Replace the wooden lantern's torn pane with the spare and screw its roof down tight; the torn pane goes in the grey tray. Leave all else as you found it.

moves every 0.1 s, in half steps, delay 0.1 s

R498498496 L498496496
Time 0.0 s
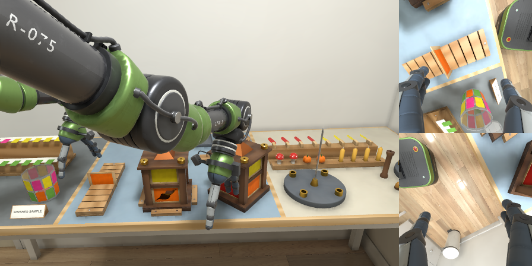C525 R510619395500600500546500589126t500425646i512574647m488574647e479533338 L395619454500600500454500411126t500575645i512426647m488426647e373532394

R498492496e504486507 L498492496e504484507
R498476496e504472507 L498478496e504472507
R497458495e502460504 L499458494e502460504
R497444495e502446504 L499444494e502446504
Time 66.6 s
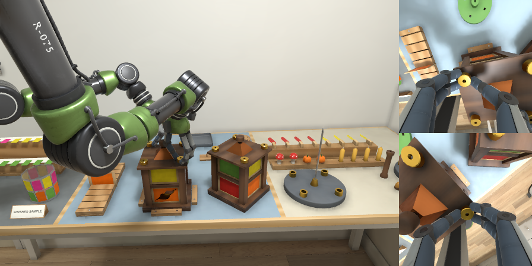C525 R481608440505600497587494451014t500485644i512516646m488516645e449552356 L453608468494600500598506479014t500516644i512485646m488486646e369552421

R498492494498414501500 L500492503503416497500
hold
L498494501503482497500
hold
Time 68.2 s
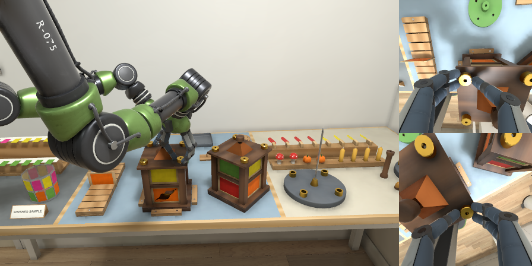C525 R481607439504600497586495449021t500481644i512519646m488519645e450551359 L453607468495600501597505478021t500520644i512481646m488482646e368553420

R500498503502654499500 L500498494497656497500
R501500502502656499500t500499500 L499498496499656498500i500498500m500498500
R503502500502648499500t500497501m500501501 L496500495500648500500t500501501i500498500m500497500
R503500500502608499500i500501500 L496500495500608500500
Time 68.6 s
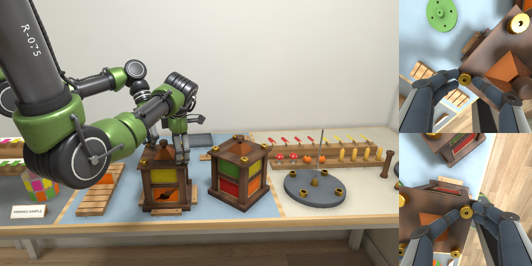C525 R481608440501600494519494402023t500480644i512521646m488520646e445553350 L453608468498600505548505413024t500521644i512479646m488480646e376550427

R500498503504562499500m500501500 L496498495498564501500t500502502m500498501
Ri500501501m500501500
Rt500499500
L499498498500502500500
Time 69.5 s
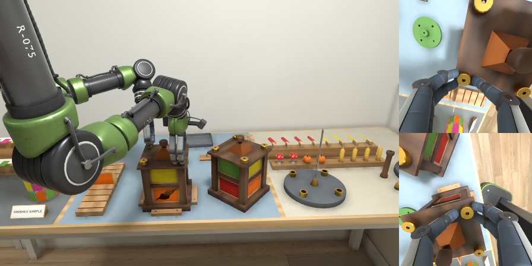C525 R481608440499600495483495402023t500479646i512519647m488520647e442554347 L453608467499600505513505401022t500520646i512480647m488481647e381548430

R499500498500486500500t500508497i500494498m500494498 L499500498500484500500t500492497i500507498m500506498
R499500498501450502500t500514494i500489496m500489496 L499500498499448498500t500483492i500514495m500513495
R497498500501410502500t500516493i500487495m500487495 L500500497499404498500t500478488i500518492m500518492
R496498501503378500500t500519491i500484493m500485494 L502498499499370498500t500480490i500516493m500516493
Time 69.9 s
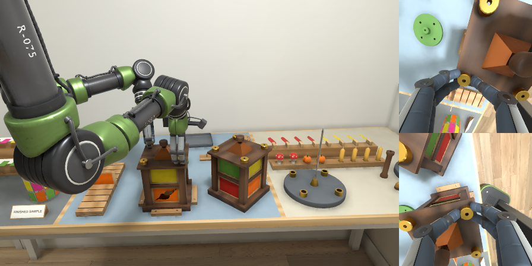C525 R482608440499600494491494401016t500483645i512517646m488517646e443554347 L453608468499600505522505403016t500516645i512483647m488484646e380548430

R494496500503362500500t500521489i500483492m500483493 L503496500499354498500t500478490i500518493m500517494
R494494500504356502500t500524488i500481492m500481492 L503494500499348498500t500474487i500521491m500520492
R496494498503354503500t500526486i500479491m500479491 L501494502500346497500t500472485i500523490m500521491
R495492497501354502500 L500494503502344499500t500473485i500522490
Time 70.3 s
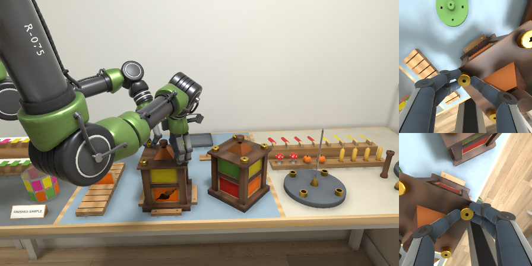C525 R481608440503600495556494417014t500484644i512515646m488516646e446553352 L453608468495600503581505442014t500516644i512484646m488485646e372552424

R496492495500360500500 L498494504502352499500t500473486i500521491m500520491
R498492494498398501500 L500494503503392497500
R498492494498440501500 L500494503503436497500t500474487
L500496500503472497500
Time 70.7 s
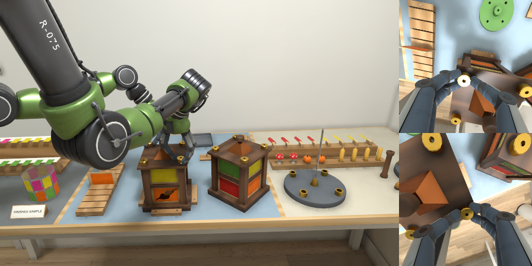C525 R481608440506600499597494476014t500484644i512515646m488515646e451551361 L453608468494600498598506516014t500515644i512484646m488485646e367553418

hold
hold
R499494498 Lt500475488i500520492m500519492
hold
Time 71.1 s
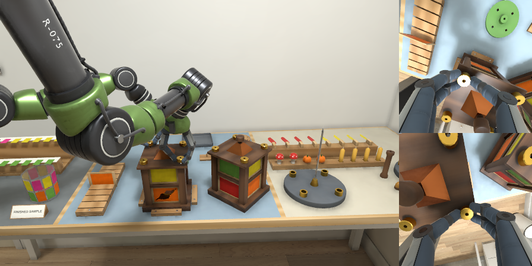C525 R481608439505600499599495487014t500484644i512515646m488515646e452550362 L454608469495600499596505528014t500515644i512484646m488485646e366553418

hold
L497494500
L496490498t500477489m500519492
L496486498m500518492
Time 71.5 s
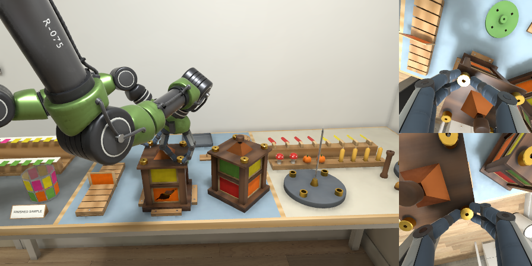C525 R481608439505600499599495487014t500484644i512515646m488516646e452550362 L454607469495600499596505528014t500515644i512483646m488485646e366553418

L497486497t500478489i500520492
L499486498
L499488498
hold
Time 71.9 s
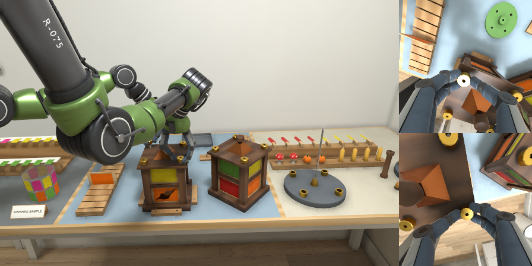C525 R481608439505600499599494487014t500484644i512515646m488516646e452550362 L453606469495600499596505528014t500515644i512483646m488485646e366553417

hold
hold
hold
R497496497501502502500t500514494i500489496m500489496
R497496497501512502500t500499500i500499500m500499500
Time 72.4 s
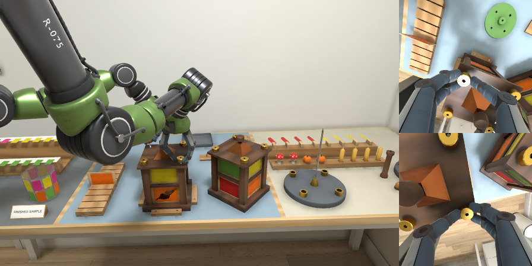C525 R481608439505600499599494487014t500484644i512515646m488516646e452550362 L453605469495600499596505528014t500515644i512483646m488485646e366553418

R496496498501548502500t500499500i500501500m500501500
R496494501501590502500t500498500i500502500m500502500
R496494501500622500500t500497499i500503499m500502499
R497496500500640500500t500498500
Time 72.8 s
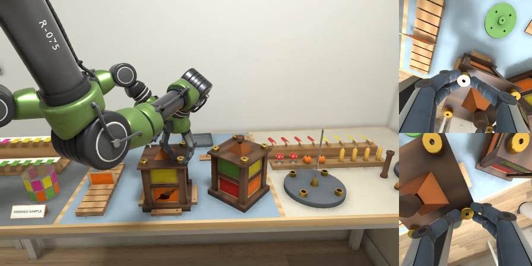C525 R481607440504600497587495452021t500481644i512518646m488520646e450552358 L453605469495600499596505528014t500515644i512483646m488485646e366553418

R498498501501646502500
R500500503503648500500i500501500
R501502502502646499500
R503502500500640497500
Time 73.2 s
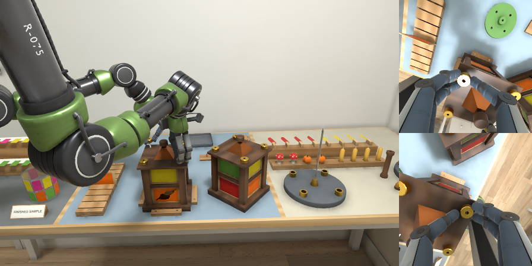C525 R481608440501600494536494407023t500480644i512520646m488520646e446553351 L453605469495600499596505528014t500515644i512483646m488485646e366553418

R503500500502602499500i500501500m500501500
Rt500499501m500502501 L499498498
Rt500498501i500501501
R499500498502508499500t500498501i500501501
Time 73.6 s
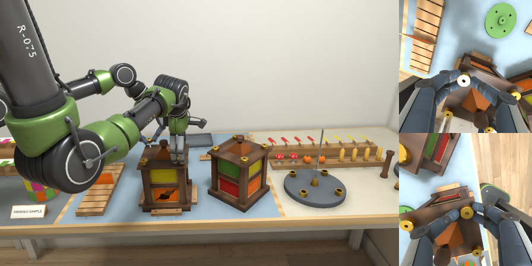C525 R482608440499600494484494401024t500479645i512521646m488521646e443554347 L453605469495600499596505528014t500515644i512483646m488485646e366553418

Rt500498500m500501500
Ri500501500
Rt500499500
Rt500503500i500495500m500496500
R499498498499498498500t500504500m500495500
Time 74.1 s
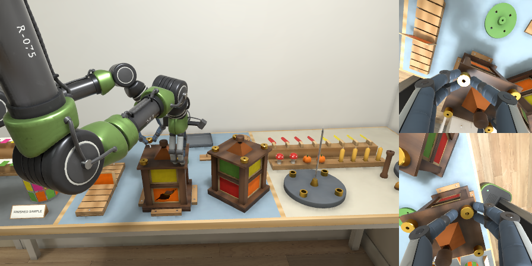C525 R482608440499600495482495402027t500477645i512522647m488522646e442554347 L453605469495600499596505528014t500515644i512483646m488485646e366553418

R499500498499496498500t500504500i500495500 Lt500479490i500520491
R499500498500494500500t500504500i500498500m500495500
R500500500500486500500t500499500m500499500
R500500500501450502500t500506498i500493498m500494498
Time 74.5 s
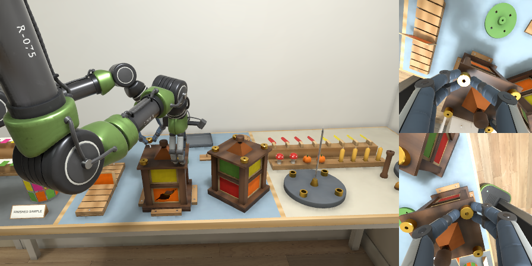C525 R482608440499600494484494401019t500481645i512518647m488518647e443554347 L453605469495600499596505528014t500515644i512483646m488485646e366553418

R498500501501410502500t500516493i500485494m500487495
R497498500503380500500t500522490i500481492m500483493
R496496501504362502500t500523488i500480491m500482492
R496494501503356503500t500525487i500478490m500480491
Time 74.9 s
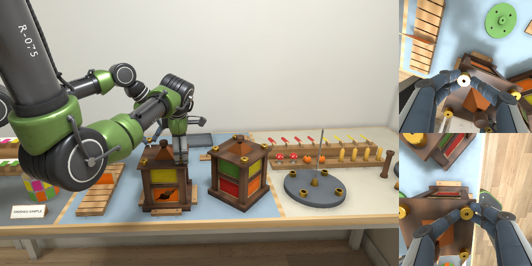C525 R481608440501600494521494402015t500484644i512516646m488515646e444554349 L453605469495600499596505528014t500515644i512483646m488485646e366553418

R496494498503354503500t500525486i500477489m500479490
R496494498501354502500t500525487
R497494497501360502500 Lt500478490i500521491m500519491
R497494497498398501500
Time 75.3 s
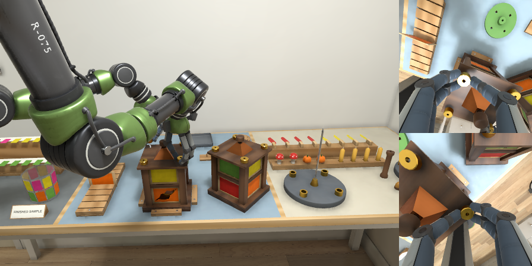C525 R481608439505600497583494445014t500485643i512516646m488515646e449552357 L453605469495600499596505528014t500515644i512483646m488485646e366553418

R497494497498440501500
hold
hold
hold
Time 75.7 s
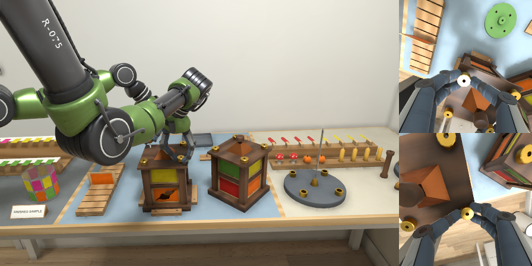C525 R481608439506600499599494486014t500485643i512516646m488515646e452550362 L453605469495600499596505528014t500515644i512483646m488485646e366553418

hold
R499496498
R499492498
R499488498
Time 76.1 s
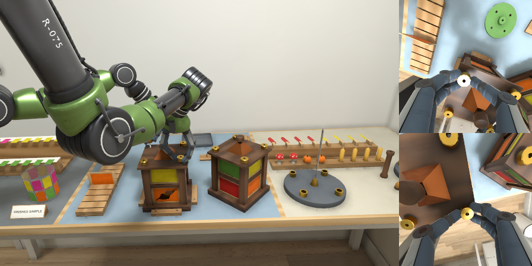C525 R481607439505600499599494487014t500485643i512516646m488515646e452550362 L453605469495600499596505528014t500515644i512483646m488485646e366553418

R499486498
R499486498 Lt500479491i500520491m500518492
R499488498
hold
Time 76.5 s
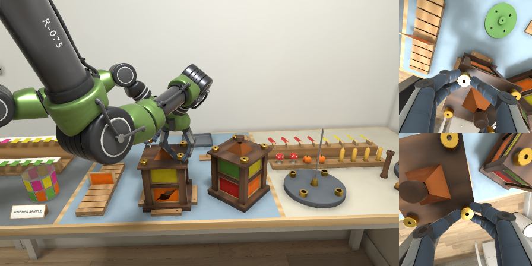C525 R481605439505600499599494487014t500485643i512516646m488515646e452550362 L453605469495600499596505528014t500516645i512484646m488485646e366553418

hold
hold
hold
R503484497500510500500 L492484507500504500500
R507472496500522500500 L482474516500508500500t500479491i500519492m500517493
